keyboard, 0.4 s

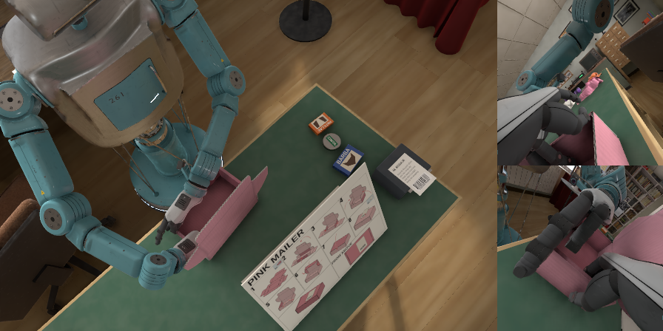R -251 1120 193, 0 100 0, 66 0 75, 5, tips 16 36 124, 21 55 125, 5 57 124. L -310 1082 241, -25 87 -42, 44 49 76, 0, tips 32 -63 107, 29 -110 121, 5 -40 64. Base. Camera 1949, -8 92 37, 100 9 0

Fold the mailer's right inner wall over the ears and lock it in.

R> x5 L> a3 r11 s3 thumb 1 -20 -14
